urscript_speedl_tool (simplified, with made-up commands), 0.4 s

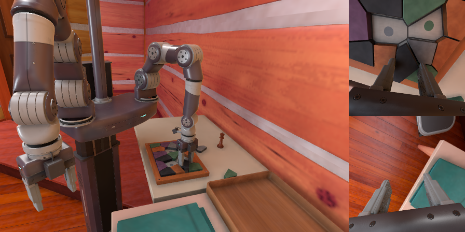R -269 363 349, -1 100 1, 60 0 80, 65. L 87 553 774, 0 100 0, 86 0 51, 46. Base. Camera 614, 2 38 93, 100 -5 0

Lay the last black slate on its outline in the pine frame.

right: speedl(in_tool([0.000, 0.000, 0.000, 0.00, 0.00, 0.00]), a=5)
right: rq_move(79)
left: speedl(in_tool([0.000, -0.002, 0.028, 0.00, 0.00, 0.00]), a=5)
left: rq_move(152)
set_base([0.000, 0.000, 0.000])
